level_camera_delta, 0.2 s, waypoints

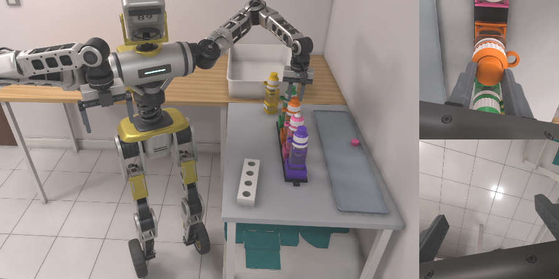R -291 538 843, 0 100 0, 92 0 40, 110. L 327 682 1239, 0 100 0, -97 0 25, 32. Base. Camera 903, -1 58 81, 100 2 0

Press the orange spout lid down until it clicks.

R500500500 L500502500500500500494 B500500500
